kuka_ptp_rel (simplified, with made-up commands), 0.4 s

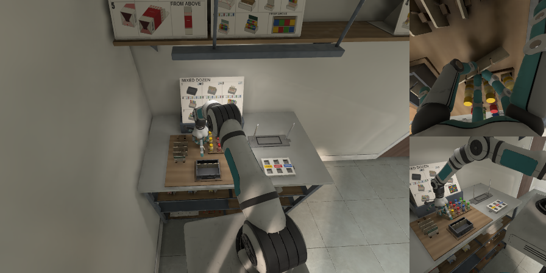R joints -7 71 63 0 47 83, 723 78 62, 0 0 -100, 23 -97 0, 16, tips 0 -16 147, 112 -36 129, 10 13 147, -10 13 147, -112 -37 129. Torso joints 869. Base. Camera 20 174 961, 63 -11 -77, -17 -99 0

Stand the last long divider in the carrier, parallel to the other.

PTP_REL {A1 0.01, A2 1.27, A3 -1.08, A4 0.00, A5 -0.20, A6 -0.01}
GRIP(2.5)
SET_thumb({thumb_x 0.0, thumb_y 6.9, thumb_z 0.1})
SET_middle({middle_x -4.7, middle_y -5.4, middle_z 0.2})
SET_ring({ring_x 3.1, ring_y -5.4, ring_z 0.2})
